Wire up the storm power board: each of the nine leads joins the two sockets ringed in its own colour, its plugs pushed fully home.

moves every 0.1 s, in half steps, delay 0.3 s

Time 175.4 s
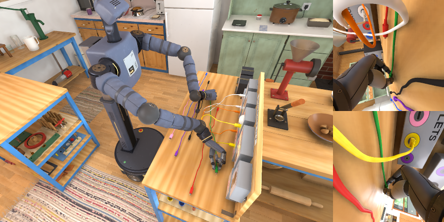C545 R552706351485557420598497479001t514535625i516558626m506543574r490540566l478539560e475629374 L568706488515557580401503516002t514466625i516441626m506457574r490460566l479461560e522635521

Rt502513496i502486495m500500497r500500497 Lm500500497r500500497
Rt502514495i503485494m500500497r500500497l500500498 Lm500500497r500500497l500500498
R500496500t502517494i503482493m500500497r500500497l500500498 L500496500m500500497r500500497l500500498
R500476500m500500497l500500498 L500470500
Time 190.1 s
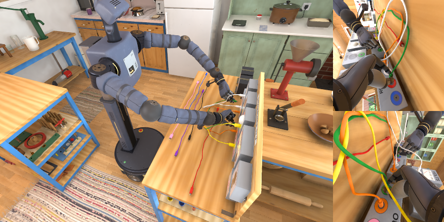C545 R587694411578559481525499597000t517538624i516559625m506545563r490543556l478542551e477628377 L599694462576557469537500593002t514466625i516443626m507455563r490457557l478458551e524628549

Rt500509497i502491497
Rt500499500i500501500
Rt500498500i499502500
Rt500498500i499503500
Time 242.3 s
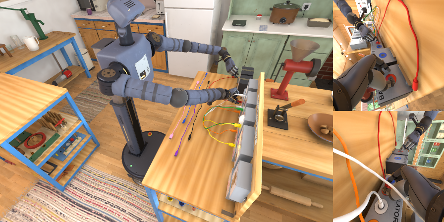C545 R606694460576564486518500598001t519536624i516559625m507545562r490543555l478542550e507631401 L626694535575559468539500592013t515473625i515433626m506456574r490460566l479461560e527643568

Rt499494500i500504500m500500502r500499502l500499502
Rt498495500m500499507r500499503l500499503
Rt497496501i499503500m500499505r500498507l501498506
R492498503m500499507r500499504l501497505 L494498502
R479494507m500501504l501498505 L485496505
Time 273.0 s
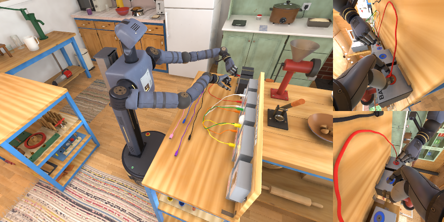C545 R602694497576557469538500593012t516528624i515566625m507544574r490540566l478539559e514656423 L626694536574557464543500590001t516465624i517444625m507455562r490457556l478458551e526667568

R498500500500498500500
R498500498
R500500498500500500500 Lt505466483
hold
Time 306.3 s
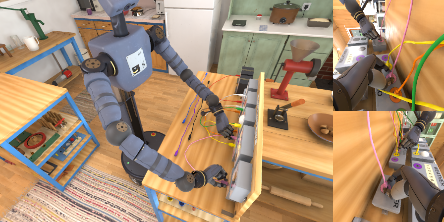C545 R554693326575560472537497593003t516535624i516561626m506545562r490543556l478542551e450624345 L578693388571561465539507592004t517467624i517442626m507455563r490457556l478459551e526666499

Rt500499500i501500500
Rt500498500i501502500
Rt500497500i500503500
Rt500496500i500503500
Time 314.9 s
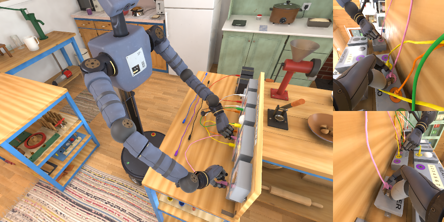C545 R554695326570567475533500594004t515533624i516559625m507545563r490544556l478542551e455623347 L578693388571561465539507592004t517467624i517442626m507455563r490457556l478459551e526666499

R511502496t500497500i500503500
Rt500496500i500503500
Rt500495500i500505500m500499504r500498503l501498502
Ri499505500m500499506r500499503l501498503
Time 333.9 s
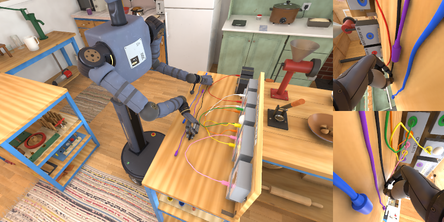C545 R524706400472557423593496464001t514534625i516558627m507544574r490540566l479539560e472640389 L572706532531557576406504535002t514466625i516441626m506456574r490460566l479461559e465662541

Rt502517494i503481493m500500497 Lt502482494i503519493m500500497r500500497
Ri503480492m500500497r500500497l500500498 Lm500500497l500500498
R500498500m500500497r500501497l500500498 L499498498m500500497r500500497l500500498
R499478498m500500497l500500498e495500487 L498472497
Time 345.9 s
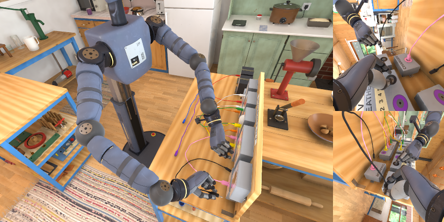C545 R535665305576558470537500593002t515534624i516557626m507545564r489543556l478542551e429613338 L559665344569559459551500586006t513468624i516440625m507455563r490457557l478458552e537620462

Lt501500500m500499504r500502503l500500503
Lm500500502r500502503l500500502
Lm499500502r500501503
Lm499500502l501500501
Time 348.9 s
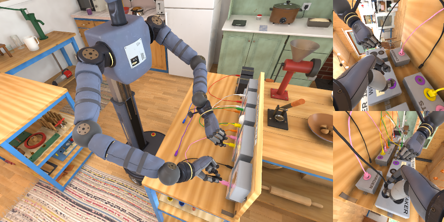C545 R541665320576558470537500593002t515534624i516557626m507545564r489543556l478542551e427613337 L557665361576558469537500593012t515472624i516434626m506456574r490460566l479461559e540631477

R513500495500500500500
R511496496
R511498496
R513500495
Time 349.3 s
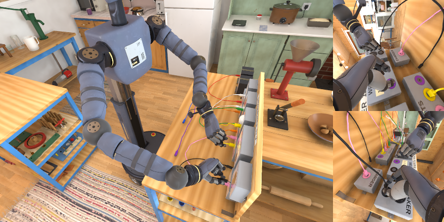C545 R546665318575560473534500594002t515534625i517557626m507545563r489543556l478542551e435613339 L558665361576558469537500593012t515472624i516434626m506456574r490460566l479461559e539631477

R512500497
Rt501514496i502486495
Rt500516495i502484494
Rt500518494i502482493
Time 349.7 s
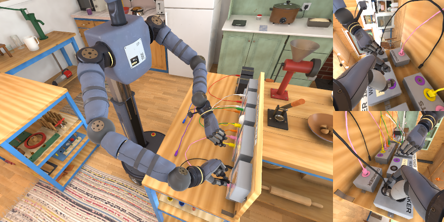C545 R548665317575560473534500594002t516534625i517557626m507545563r489543556l478542551e438613340 L557665361576557469537500593012t515472624i516434626m506456574r490460566l479461559e539631477

Rt500520493i503480491
Rt500519493
hold
R503502498t500518494i503482493
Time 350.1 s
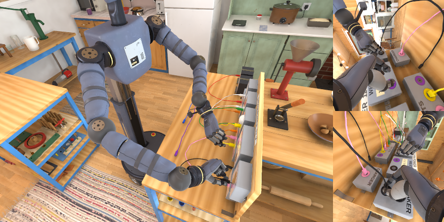C545 R548665317575560473534500594001t516534625i516556626m507545563r489543556l478542551e439613340 L557665361576557469538500593012t515472624i516434626m506456574r490460566l479461559e539631477

Rt500517494
Ri503483493
hold
Rt499516495
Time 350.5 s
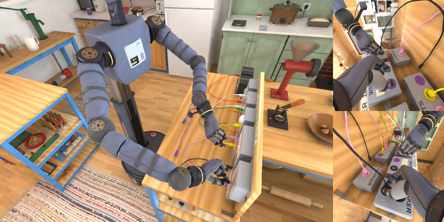C545 R548665317575560473534500594001t516534625i516556626m507545563r489543556l478542551e439613340 L557665361576557469537500593012t515472624i516434626m506456574r490460566l479461559e539631477

hold
hold
Rt500508498i502492498
Rt500501500i500501500
Rt500499500i499502500
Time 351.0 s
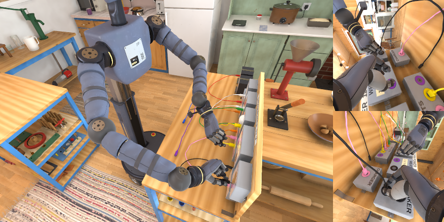C545 R548665317575560473534500594001t516534625i516556626m507545563r489543556l478542551e439613340 L557665362576557469537500593012t515472624i516434626m506456574r490460566l479461559e539631477

Rt500498500i499503500
Rt500497500i499503500
Rt500493499i499508499m500500502r500499502l500499501
Rt500496499m500498506r500498506l500498504
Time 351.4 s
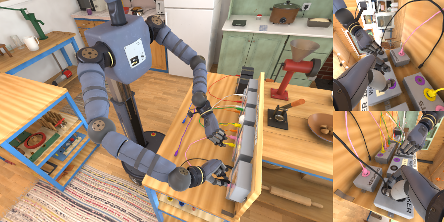C545 R548665317575560473534500594004t516533625i516558626m507545563r489543556l478542551e439613340 L557665361576557469537500593012t515472624i516434626m506456574r490460566l479461559e539631477

Ri500504500m500499504r500499504l500499503
Rt499500500m500498505r501497504l501499505
Rm500498504r501498504l501499504
Rr500499504l501499504
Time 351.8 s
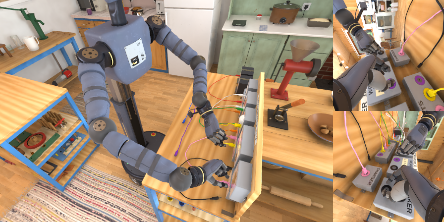C545 R549665317575560473534500594012t516527624i515565625m507544566r490542559l478540553e439613341 L557665361576558469537500593012t515472624i516434626m506456574r490460566l479461559e539631477

Rt500501500m499500502r500501503
R498502501499500498500m499501502
R495504503499502494500
R491504505498504492500m500501502
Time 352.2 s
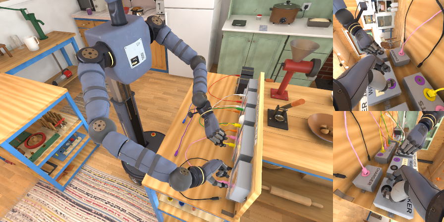C545 R549665317575560473534500594011t515527624i515566626m507542571r490540564l479539558e439613341 L557665361576558469537500593012t515472624i516434626m506456574r490460566l479461559e539631477

R487504505496506489500
R489504504497504490500
hold
hold
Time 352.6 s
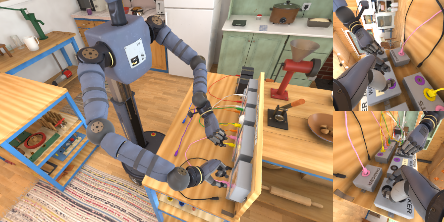C545 R548666317577557471535500594011t515528624i515566626m506543573r490540566l479539559e436615340 L557665361576558469537500593012t515472624i516434626m506456574r490460566l479461559e539631477

hold
R474494511 L478494511
R447482520 L451482520
R433460524 L439460522501500502500
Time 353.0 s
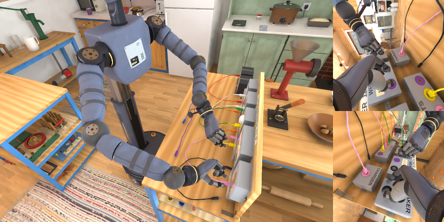C545 R546666318579553469537500593011t515528624i515566626m506543574r490540566l479539559e433616340 L557665361576558469537500593012t515472624i516434626m506456574r490460566l479461559e539631477

R435436520500500500500 L440440520502502503500
R449418512 L458422511502502508500
R464412505501500502500 L476412503504502511500e525450483
R470406501 L486406497505504513500
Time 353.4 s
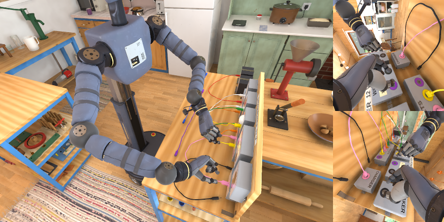C545 R538662321579553469537500593011t515528624i515566626m506543574r490540566l479539559e421613337 L549661365575558469538500593012t515472624i516434626m506456574r490460566l479461559e540632479

R469408500502500503500 L486406497504504511500
R470412501 L483412499503504510500
R473422502 L483422499503504510500
R479434501 L487434498502502508500
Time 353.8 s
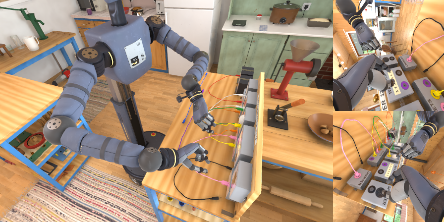C545 R528644322578554468538500593011t515528624i515566626m506543574r490540566l479539559e408602334 L542643366570564469540500592012t515472624i516434626m506456574r490460566l479461559e544623476

R484446500 L493448500501500506500
R492470498 L497470499502500503500
R497490499
hold
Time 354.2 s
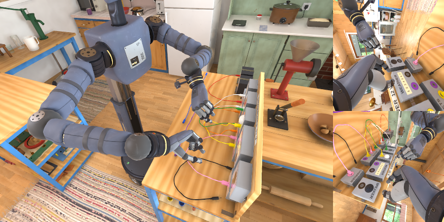C545 R522627323577555468538500593011t515528624i515566626m506543574r490540566l479539559e402594333 L539626365565569469542501591012t515472624i516434626m506456574r490460566l479461559e546614472

hold
hold
R501506502 L500506500
R500516500e502508499 L500516500e501514502
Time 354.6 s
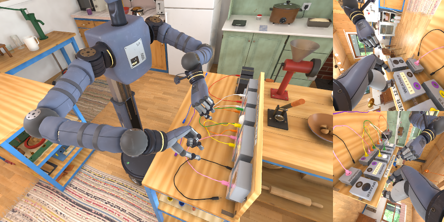C545 R521623322577555469538500593011t515528624i515566626m506543574r490540566l479539559e400593333 L538623365564571470542501591012t515472624i516434626m506456574r490460566l479461559e546611471

R500528500e502522499 L501526502e503526501
R500536500e502536499 L501536502e503538501
R500544500e502546499 L500544500e500544500
R500554500e502548499 L500554500e499550503
R500554500e502548499 L500556500e499550503
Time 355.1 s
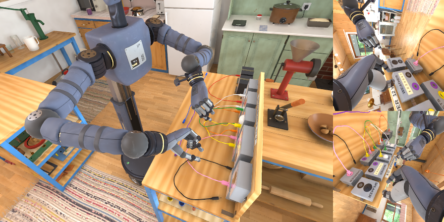C545 R521626323577555469538500593011t515528624i515566626m506543574r490540566l479539559e401595333 L538626365564570470542501591012t515472624i516434626m506456574r490460566l479461559e547614471

R500550500e502546499 L500550500e499548503
R500542500e500542500 L500542500e500542500
R501538502e502542499 L498540501e500542500
R499540503e500542500 L498540501e500544500
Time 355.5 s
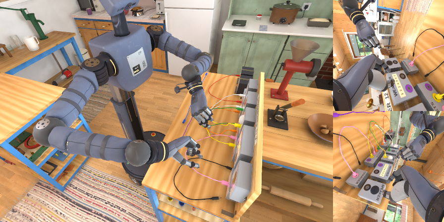C545 R521637322577555469538500593011t515528624i515566626m506543574r490540566l479539559e401605333 L538637365564571470542501591012t515472624i516434626m506456574r490460566l479461559e547625472

R498542501e500544500 L500542500e500544500
R500542500e500544500 L500544500e500544500
R500544500e502544499 L500542500e501544502
R500546500e502544499 L500544500e501544502
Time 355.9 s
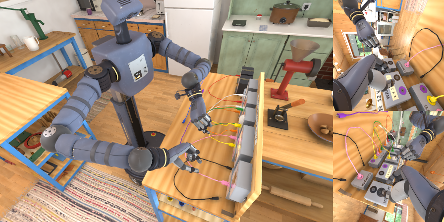C545 R521647323577555469538500593011t515528624i515566626m506543574r490540566l479539559e401615333 L538646365564570470542501591012t515472624i516434626m506456574r490460566l479461559e546634472

R500546500e502546499 L500546500e501546502
R500544500e502546499 L501546502e501546502
R500544500e502546499 L500544500e501546502
R500542500e500544500 L500542500e500544500
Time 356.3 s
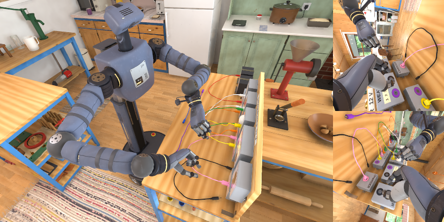C545 R521656323578555469537500593011t515528624i515566626m506543574r490540566l479539559e401624333 L538656365564570470542501591012t515472624i516434626m506456574r490460566l479461559e547644472

R499542503e500544500 L498542501e500544500
R499538503e500542500 L498538501e500542500
R500530500e502538499 L500530500e502536499
R500518500e502526499 L500518500e502522499
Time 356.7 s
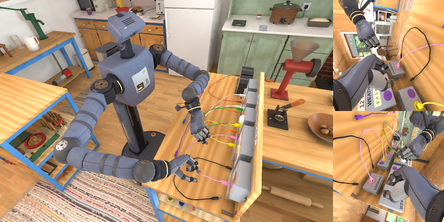C545 R521666322577555469538500593011t515528624i515566626m506543574r490540566l479539559e401634333 L538666365564570470542501591012t515472624i516434626m506456574r490460566l479461559e546654472

hold
hold
hold
hold
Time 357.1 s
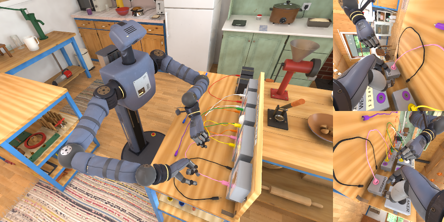C545 R521673322577555469538500593011t515528624i515566626m506543574r490540566l479539559e401642333 L538673365564571470542501591012t515472624i516434626m506456574r490460566l479461559e547661471

hold
R490482499501500502500 L527510486501502506500
R480458498 L553518471504504511500
R475440496501500502500 L571522460504506514500
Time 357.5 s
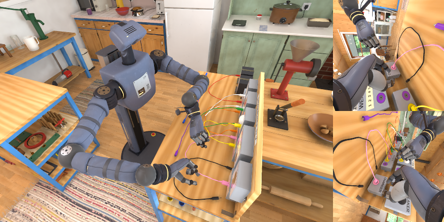C545 R521673323577555469538500593011t515528624i515566626m506543574r490540566l479539559e400642333 L538673365564570470542501591012t515472624i516434626m506456574r490460566l479461559e547661471

R473434498 L578526456505506516500
R470436497501500502500 L578534458505504516500
R472448496500500504500 L567540465503504512500
R477482497 L552546474501504506500
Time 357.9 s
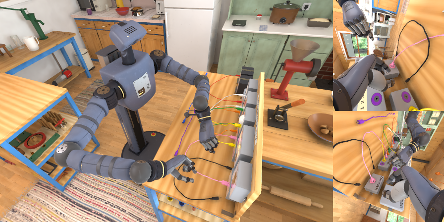C545 R517663322577556469538500593011t515528624i515566626m506543574r490540566l479539559e398640334 L549677359557576470545502589012t515472624i516433626m506456574r490460566l479461559e546660470

R483514499 L540546481500502504500
R491530501 L527540486
R497528499 L518532491
R500516500 L513520499500500500500
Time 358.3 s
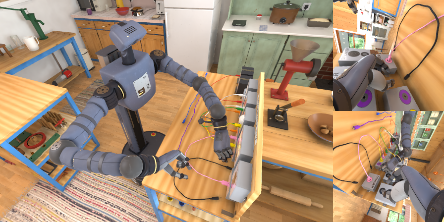C545 R511656321576558469538500593011t515528624i515566626m506543574r490540566l479539559e394637335 L562686352550582471547503588012t515472624i516434626m506456574r490460566l479461559e543659464

hold
L503502501l499500501
L503500501
L503504501499498498500
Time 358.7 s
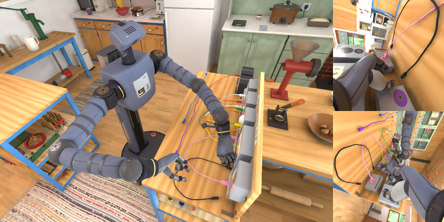C545 R510660321576558469538500593011t515528624i515566626m506543574r490540566l479539559e392638335 L565691350549582470547504588012t515472624i516434626m506456574r490460566l479461559e541661461

L502518499495498487500
L501536502488498477500
L497544502485498471500l501500500
L496544500484498470500
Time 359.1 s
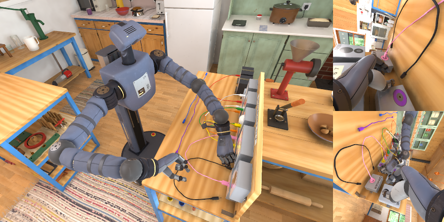C545 R510660321576558469538500593011t515528624i515566626m506543574r490540566l479539559e392638335 L566692350551580470547504588012t515472624i516434626m506456574r490460566l478461560e541661462

L496540500486498473500
L497538499489498478500
L497532499493498488500
L498524501
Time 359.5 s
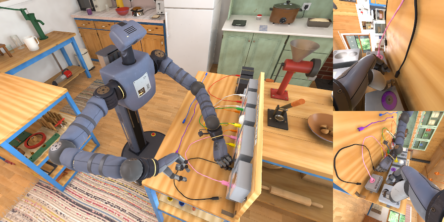C545 R510660321576558469537500593011t515528624i515566626m506543574r490540566l479539559e392638335 L566701350567564463546503589012t515472624i516434626m506456574r490460566l479461560e540670467

L500512500
Li499501500
hold
Lt502500500
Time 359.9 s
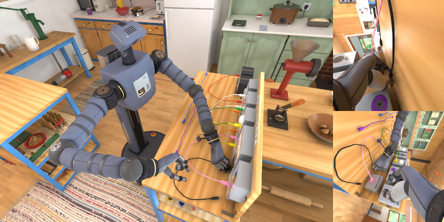C545 R510660321576558469537500593011t515528624i515566626m506543574r490540566l479539559e392638335 L566706350572557461545504589012t514472624i516433626m506456574r490460566l479461560e537677468

Lt502496500i500505500
Lt502495500i501506500
L503502501i501507500
Lt502495500i501508499
Lt501496500i501508499
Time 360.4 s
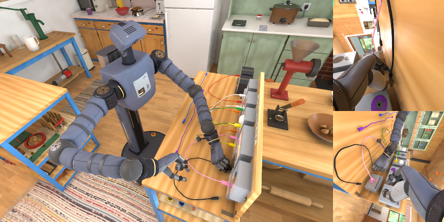C545 R510660321576558469538500593011t515528624i515566626m506543574r490540566l479539559e392638335 L566706350572557461545503589011t513471624i515435626m507456574r490460566l479461560e537677468

Lt501496500i501507499
Lt501499500i500503499
Lt502493498i502509497m500500499r500500499l500500499
Lt502486495i502515494m500500497r500500497l500500497
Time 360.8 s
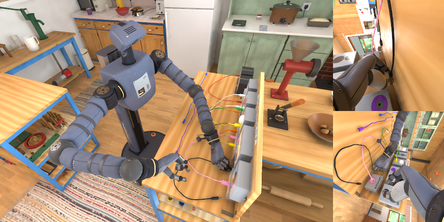C545 R510660321576558469538500593011t515528624i515566626m506543574r490540566l479539559e392638335 L566706349572557461545504589003t514467625i516441626m507456574r490460566l479461560e537677468

Lt502483494i503518493
Lt502484494m500500497r500500497l501500497
Li503518493m500500497r500500497
Lm500500497l501499498
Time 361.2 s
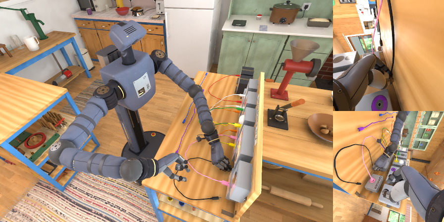C545 R510660321576558469538500593011t515528624i515566626m506543574r490540566l479539559e392638335 L566706349572557461545504589001t514465624i516442626m507456572r490460564l479461558e537677468

R502500499 L498504504m500500497r500500497l500500498
R508500490 L475500513
R514500480 L452494521m500500497r500499497l500500498
R518502475 L452468521
